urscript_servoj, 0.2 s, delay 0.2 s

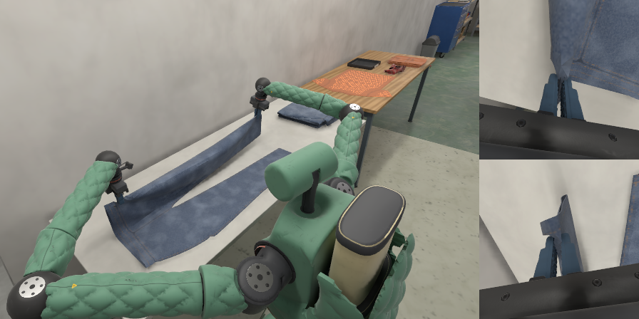R joints 129 72 -116 91 -83 88 -72, 772 -631 202, 22 0 -97, -97 0 -22, 8. L joints 112 54 -99 106 99 -91 -39, 762 292 170, 12 0 -99, -99 0 -12, 6. Torso joints 449. Base. Camera -236 599 955, 57 -60 -56, -74 -67 -5
servoj([2.2498, 1.2482, -2.0329, 1.5912, -1.4408, 1.5319, -1.2637]) # right
rq_move(236) # right
servoj([1.9607, 0.9476, -1.7241, 1.8535, 1.7328, -1.5875, -0.6761]) # left
rq_move(240) # left
set_torso([0.449])
set_base([0.000, 0.000, 0.0000])

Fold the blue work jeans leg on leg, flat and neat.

servoj([2.2785, 1.3155, -2.0072, 1.6713, -1.4646, 1.5624, -1.2408]) # right
servoj([1.9729, 0.9823, -1.7072, 1.9194, 1.7343, -1.6013, -0.6423]) # left
rq_move(243) # left
set_base([0.000, 0.000, 0.0001])
